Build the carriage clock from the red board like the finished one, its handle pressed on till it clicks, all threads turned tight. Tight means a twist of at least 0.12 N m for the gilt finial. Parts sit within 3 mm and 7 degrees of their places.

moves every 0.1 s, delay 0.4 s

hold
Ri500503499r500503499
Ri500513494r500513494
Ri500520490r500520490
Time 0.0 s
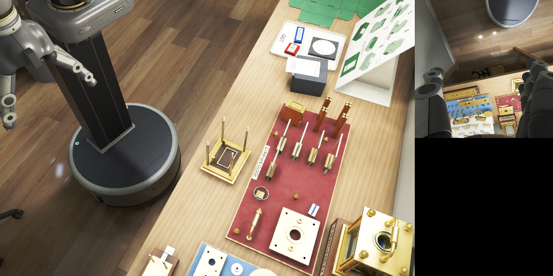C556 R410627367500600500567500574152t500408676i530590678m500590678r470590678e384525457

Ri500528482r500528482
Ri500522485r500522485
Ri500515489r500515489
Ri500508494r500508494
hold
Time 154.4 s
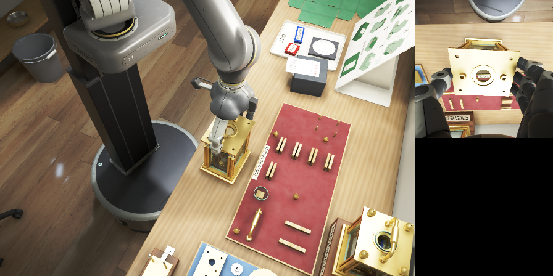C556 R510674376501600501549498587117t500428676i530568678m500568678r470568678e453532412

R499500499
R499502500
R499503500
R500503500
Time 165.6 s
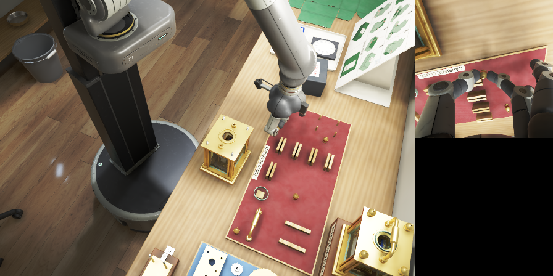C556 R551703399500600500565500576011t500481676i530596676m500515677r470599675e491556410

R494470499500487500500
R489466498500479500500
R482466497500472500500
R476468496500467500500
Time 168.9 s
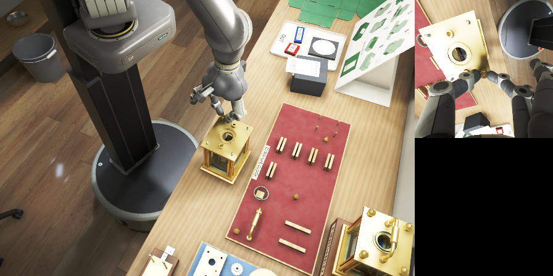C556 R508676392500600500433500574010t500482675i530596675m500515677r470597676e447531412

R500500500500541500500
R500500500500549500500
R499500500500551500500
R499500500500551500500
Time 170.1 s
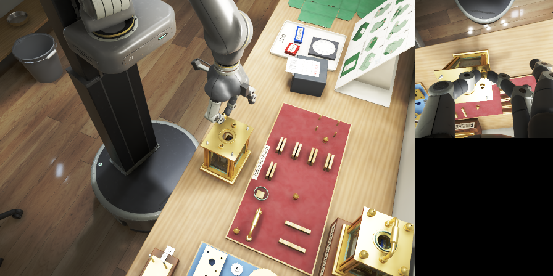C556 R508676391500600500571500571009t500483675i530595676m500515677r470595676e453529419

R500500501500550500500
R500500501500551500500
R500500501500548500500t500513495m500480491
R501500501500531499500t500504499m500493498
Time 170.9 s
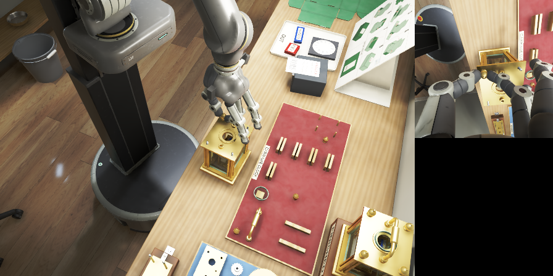C556 R507676391500600500568500426010t500482675i530595676m500515677r470595676e458529427

R500500500500458500500t500498500
R499500500500451500500
R499500500500450500500t500499500i500513493m500502500r500513493
R500500500500450500500t500499500i500517491r500518490
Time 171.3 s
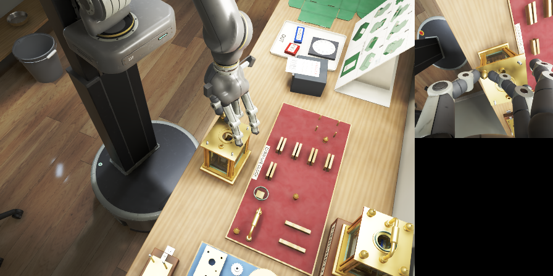C556 R508676391500600500570500428016t500480675i530595676m500518678r470595676e457529426

R500500500500450500500t500498500i500517490r500523486
R500500499500451500500i500516489m500501500r500516489
R500500499500451500500i500513490r500512491
R500500500500450500500i500510492r500507494
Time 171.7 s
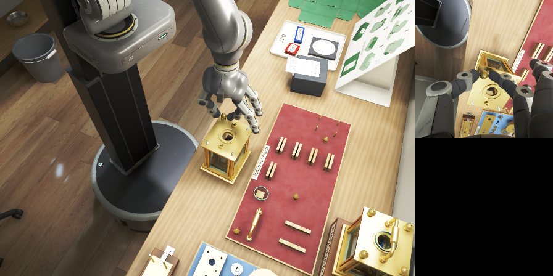C556 R508676392500600500599500485018t500478675i530597675m500519678r470597675e456529424

R500500500500450500500i500506495
R500500500499450500500r500502498
R500500500499450500500
R500500500500451500500r500502498
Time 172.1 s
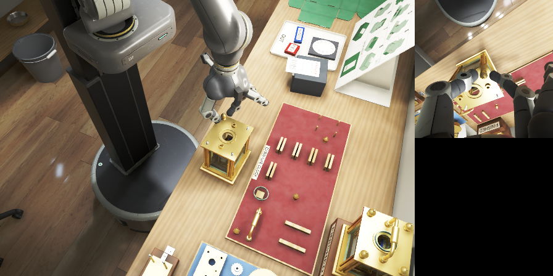C556 R508676391500600500575499566021t500477675i530620661m500521678r470622660e453529419

R500500500500451500500r500503497
R500500500500450500500
R500500500500453500500t500503501m500496500r500503497
R500500500500468500500t500504501m500495500
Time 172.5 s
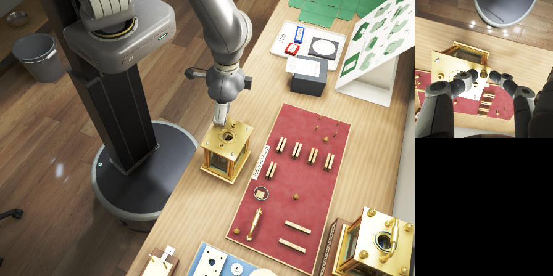C556 R508676392500600500507500600021t500477675i530625657m500521678r470622659e450530415

R500500500500484500500m500495500
R500500500t500505500m500495500r500503497
Rt500506500m500499500
R500500500500500500500t500502499m500498499
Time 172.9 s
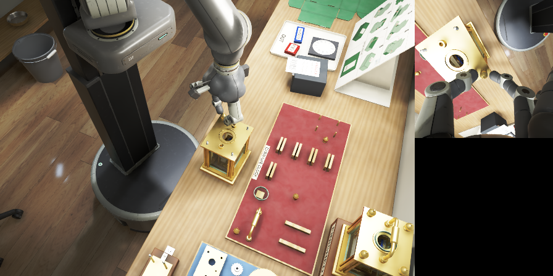C556 R508676391500600500440500580019t500477676i530625657m500520678r470622660e447531412

Rt500508497i500498502m500487495r500502498
R500500500500504500500t500514493i500494505m500476489r500498501
R500500500500522500500t500519491i500491508m500470485r500494504
R500500500500541500500i500492507m500472486r500493505
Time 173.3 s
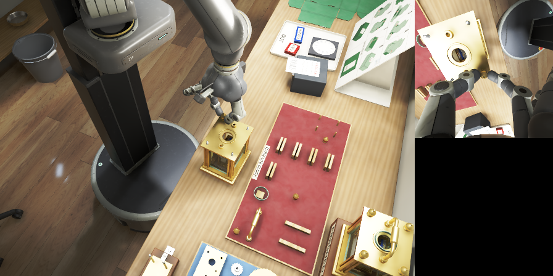C556 R508676391500600500433500574013t500481677i530625657m500517679r470621660e447531411

R500499500500550500500i500492506m500471486r500495504
R499499500500551500500i500492506r500498501
R499499500500551500500i500494504
R499499500500551500500
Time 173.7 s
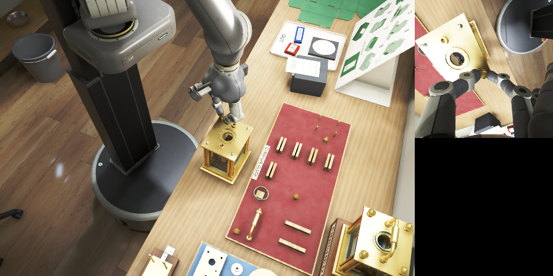C556 R508676391500600500461500592009t500483675i530617663m500515678r470611668e449531413

R499499500500551500500i500499500r500502498
R499499501500551500500
R500499501500550500500
R500499501500550500500
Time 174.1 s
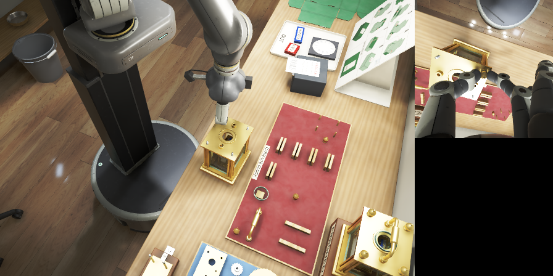C556 R508676391500600500529500596009t500483675i530608671m500515678r470605672e451530416

R500499501500551500500
R500499501500551500500
R500499501500551500500
R500499501500550500500
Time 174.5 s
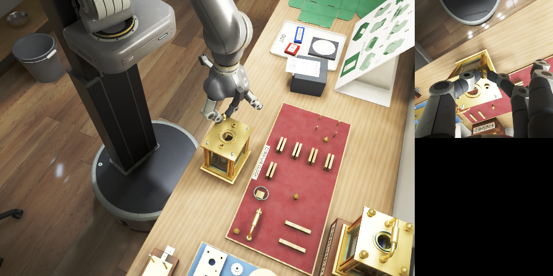C556 R508676391500600500588500548009t500482675i530602674m500515678r470602674e454529420

R500499501501550500500
R500499501501548500500t500514494i500505497m500478490r500505497
R501499501500532500500t500505498i500502499m500492497r500502499
R501499501500514500500t500499500i500501500m500501500r500501500
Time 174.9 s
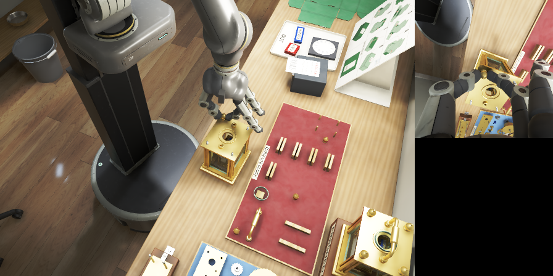C556 R507676391500600500592500462009t500482675i530602674m500515678r470602674e457529425

R501499501500502500500t500498500m500502500
R500499500500494500500t500497500m500503500
R500500500500476500500t500496500i500499501m500503500r500499501
R500500500500458500500i500503498m500503500r500503498
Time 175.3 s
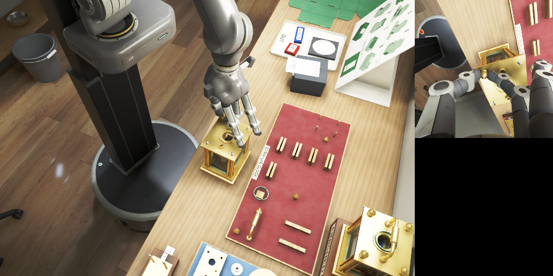C556 R507676391500600500563500422012t500481676i530603674m500516678r470603673e458529427

R500500500500450500500i500509494r500509494
R499500500500450500500m500502500
R499500500500450500500i500514490r500515489
R500500500500450500500r500511492
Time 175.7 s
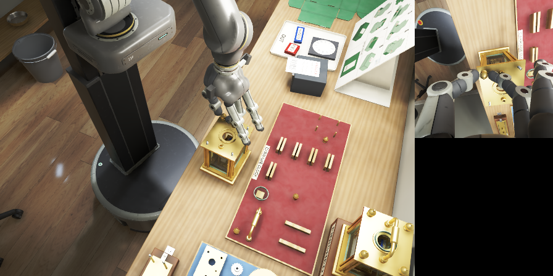C556 R508676392500600500580500440018t500478676i530603674m500519678r470603674e458529426

R500500500500450500500i500516488r500516487
R500500500500450500500i500514489r500513489
R500500500500451500500r500511490
R500500500500451500500i500507494r500507494
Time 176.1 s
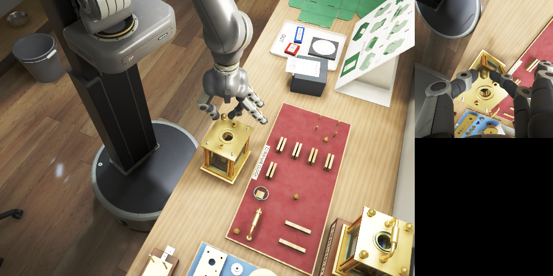C556 R508676392500600500597500524021t500477676i530610669m500521678r470611668e455529422

R500500499500450500500r500507494
R500500499500450500500
R500500500500450499500
R500500500500451499500
